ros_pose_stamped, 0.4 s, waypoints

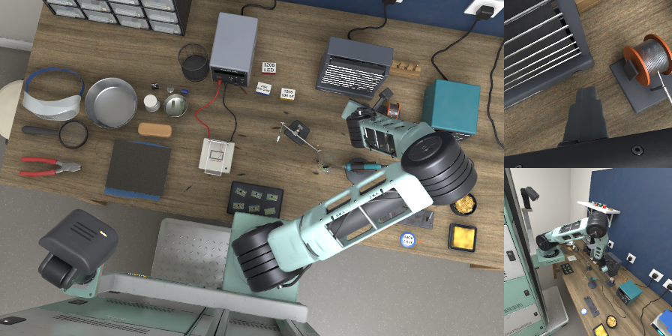R 673 -340 921, 52 -15 -84, -28 -96 0, 0. Camera 213 -73 2300, 17 1 -99, 16 -99 2
pose: {position: {x: 0.6728, y: -0.3404, z: 0.9207}, orientation: {x: 0.950, y: -0.135, z: 0.278, w: 0.040}}
gripper: {position: 0.0000}

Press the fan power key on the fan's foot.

pose: {position: {x: 0.6871, y: -0.3415, z: 0.8804}, orientation: {x: 0.950, y: -0.127, z: 0.282, w: 0.035}}
